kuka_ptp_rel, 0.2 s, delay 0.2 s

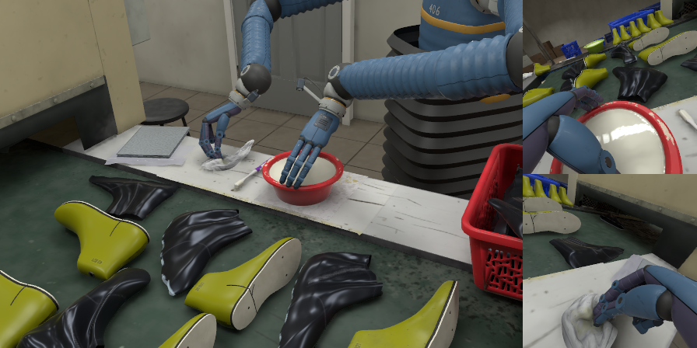R joints 79 26 -97 101 -153 64 -65, 769 88 779, 18 40 -90, 97 -24 8, 0, tips 15 35 143, 23 43 142, 6 47 143, -9 36 57. L joints 97 63 -116 133 -149 87 -34, 608 314 828, 36 -17 -92, -52 -85 -5, 116, tips 15 50 122, 23 -135 125, 7 -136 125, -10 -136 120. Torso joints 332. Camera 888 1419 1452, -15 -86 -49, -97 21 -7

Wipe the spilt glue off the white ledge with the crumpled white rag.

R: PTP_REL {A1 0.07, A2 -3.28, A3 0.36, A4 -4.10, A5 0.79, A6 -0.59, A7 -0.74}
L: PTP_REL {A1 0.01, A2 -0.07, A3 0.02, A4 0.02, A5 0.02, A6 0.07, A7 0.01}
